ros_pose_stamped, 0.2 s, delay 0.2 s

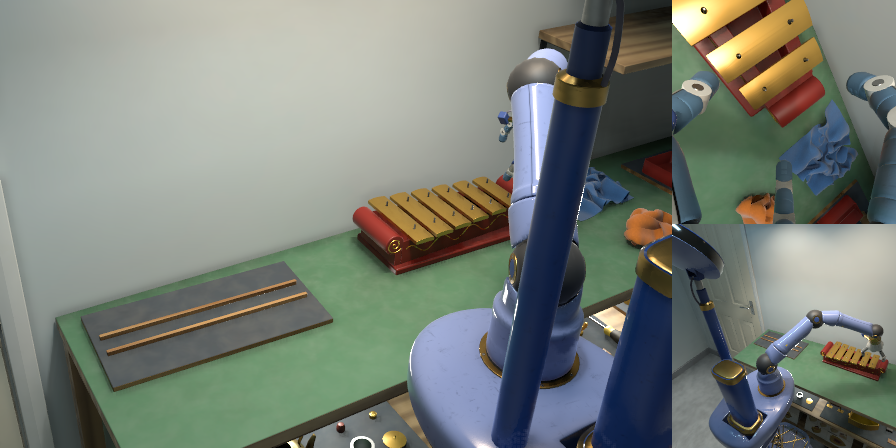R 561 -438 202, 44 -2 -90, 44 -87 23, 115, tips 0 -66 147, 56 32 147, -57 33 147. Base. Camera -623 831 1042, 71 -47 -52, -53 -85 4
pose: {position: {x: 0.5615, y: -0.4385, z: 0.2024}, orientation: {x: 0.942, y: 0.248, z: 0.215, w: 0.067}}
gripper: {position: 0.1154}
thumb: {thumb_x: 0.0000, thumb_y: -0.0664, thumb_z: 0.1468}
index: {index_x: 0.0559, index_y: 0.0324, index_z: 0.1470}
middle: {middle_x: -0.0571, middle_y: 0.0331, middle_z: 0.1470}
base: {forward: 0.0000, left: 0.0000, turn_left: 0.000}

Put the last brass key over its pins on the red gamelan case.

pose: {position: {x: 0.5146, y: -0.4368, z: 0.2095}, orientation: {x: 0.943, y: 0.248, z: 0.211, w: 0.064}}
gripper: {position: 0.1421}
thumb: {thumb_x: 0.0000, thumb_y: -0.0821, thumb_z: 0.1470}
index: {index_x: 0.0704, index_y: 0.0409, index_z: 0.1469}
middle: {middle_x: -0.0706, middle_y: 0.0406, middle_z: 0.1469}
base: {forward: 0.0000, left: -0.0001, turn_left: 0.000}
